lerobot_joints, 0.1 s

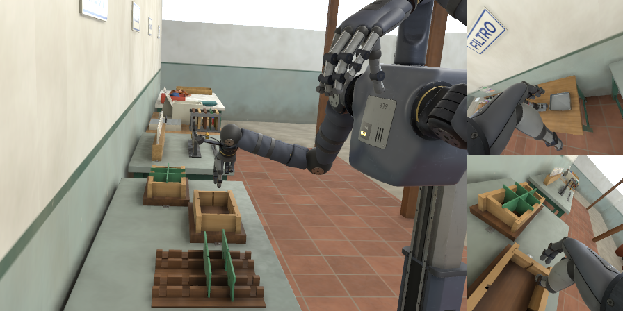R joints -11 39 26 104 4 -100 79, 338 -618 963, 2 -1 -100, -15 -99 1, 29, tips 15 25 124, 24 69 126, 6 69 125, -10 40 63, -21 38 59. L joints 127 76 -77 119 90 -110 57, 396 359 1392, 0 0 -100, -95 -31 0, 96, tips 15 12 123, 21 -106 124, 4 -106 125, -13 -107 122, -28 -104 102. Torso joints 832. Camera 773 1024 1436, -28 -94 -21, -96 27 6
{"right_j1.pos": -11.0, "right_j2.pos": 39.2, "right_j3.pos": 26.2, "right_j4.pos": 103.9, "right_j5.pos": 3.8, "right_j6.pos": -100.4, "right_j7.pos": 78.9, "right_grip.pos": 30, "right_thumb_x.pos": 15.2, "right_thumb_y.pos": 24.5, "right_thumb_z.pos": 124.3, "right_index_x.pos": 23.6, "right_index_y.pos": 68.7, "right_index_z.pos": 125.7, "right_middle_x.pos": 6.3, "right_middle_y.pos": 68.5, "right_middle_z.pos": 125.3, "right_ring_x.pos": -9.7, "right_ring_y.pos": 40.0, "right_ring_z.pos": 62.9, "right_little_x.pos": -21.1, "right_little_y.pos": 38.2, "right_little_z.pos": 58.6, "left_j1.pos": 127.2, "left_j2.pos": 75.7, "left_j3.pos": -76.7, "left_j4.pos": 119.5, "left_j5.pos": 89.8, "left_j6.pos": -109.9, "left_j7.pos": 56.9, "left_grip.pos": 100, "left_thumb_x.pos": 15.1, "left_thumb_y.pos": 12.0, "left_thumb_z.pos": 123.1, "left_index_x.pos": 21.1, "left_index_y.pos": -105.7, "left_index_z.pos": 124.2, "left_middle_x.pos": 4.0, "left_middle_y.pos": -106.2, "left_middle_z.pos": 125.3, "left_ring_x.pos": -12.5, "left_ring_y.pos": -106.9, "left_ring_z.pos": 121.5, "left_little_x.pos": -28.1, "left_little_y.pos": -104.4, "left_little_z.pos": 102.2, "t1.pos": 832.2}

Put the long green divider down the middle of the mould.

{"right_j1.pos": -12.3, "right_j2.pos": 38.7, "right_j3.pos": 21.6, "right_j4.pos": 110.9, "right_j5.pos": 4.2, "right_j6.pos": -101.2, "right_j7.pos": 77.7, "right_grip.pos": 30, "right_thumb_x.pos": 15.3, "right_thumb_y.pos": 24.8, "right_thumb_z.pos": 124.4, "right_index_x.pos": 23.3, "right_index_y.pos": 68.5, "right_index_z.pos": 125.8, "right_middle_x.pos": 6.0, "right_middle_y.pos": 68.8, "right_middle_z.pos": 125.3, "right_ring_x.pos": -9.7, "right_ring_y.pos": 40.0, "right_ring_z.pos": 64.9, "right_little_x.pos": -21.1, "right_little_y.pos": 39.2, "right_little_z.pos": 59.6, "left_j1.pos": 127.2, "left_j2.pos": 75.8, "left_j3.pos": -76.7, "left_j4.pos": 119.5, "left_j5.pos": 89.8, "left_j6.pos": -109.9, "left_j7.pos": 56.8, "left_grip.pos": 100, "left_thumb_x.pos": 15.1, "left_thumb_y.pos": 12.0, "left_thumb_z.pos": 123.1, "left_index_x.pos": 21.1, "left_index_y.pos": -105.7, "left_index_z.pos": 124.2, "left_middle_x.pos": 4.0, "left_middle_y.pos": -106.2, "left_middle_z.pos": 125.3, "left_ring_x.pos": -12.5, "left_ring_y.pos": -106.9, "left_ring_z.pos": 121.6, "left_little_x.pos": -28.1, "left_little_y.pos": -104.4, "left_little_z.pos": 102.2, "t1.pos": 832.1}
